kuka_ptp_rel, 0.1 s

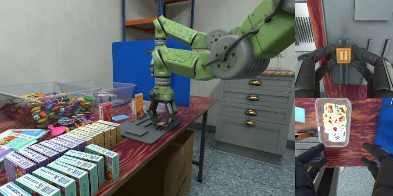R joints 4 2 67 45 117 152 -158, 551 -230 199, 0 1 -100, 1 -100 -1, 78, tips 18 -47 147, 18 47 147, -18 47 147, -18 -47 146. L joints -30 -20 57 61 41 -120 -111, 411 10 30, 0 0 -100, 100 -2 0, 31, tips 18 23 147, 18 -24 146, -18 -23 146, -18 23 146. Torso joints 664. Base. Camera 98 622 269, 52 -83 -20, -85 -53 1

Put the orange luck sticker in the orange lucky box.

R: GRIP(78.1)
L: PTP_REL {A1 0.08, A2 -0.17, A3 0.25, A4 0.10, A5 0.16, A6 -0.28, A7 0.09}
L: GRIP(29.1)
